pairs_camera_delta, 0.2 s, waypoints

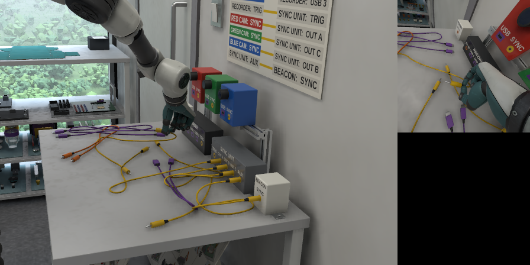R -89 9 1351, -29 91 30, 43 -16 89, 0, tips 17 39 106, 19 53 108, 6 45 62, -10 43 56, -22 42 50. Base. Camera 494, 3 -95 -31

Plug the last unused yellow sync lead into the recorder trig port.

position x=+4 y=+0 z=+7 rotation rx=+0.9 ry=+7.9 rz=+3.1 grip=+1 thumb thumb_x=+2 thumb_y=+10 thumb_z=-5 index index_x=+2 index_y=-9 index_z=-5 middle middle_x=+0 middle_y=+0 middle_z=+0 ring ring_x=+0 ring_y=+0 ring_z=+0 little little_x=+0 little_y=+0 little_z=+0 | base forward=+0 left=+0 turn_left=+0.0
